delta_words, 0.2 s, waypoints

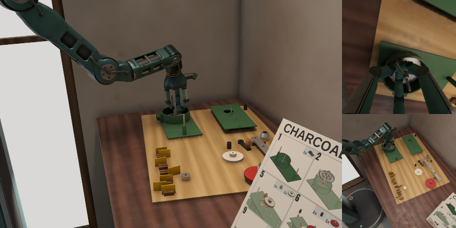R 3 512 1353, 6 100 -4, -7 -3 -100, 0, tips 0 -7 152, 9 5 153, -6 3 152. Base. Camera 562, -2 37 93, 100 5 0

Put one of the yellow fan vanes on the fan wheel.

R down 1 tipaway 0t500496499i499499498m498501499 B500500501
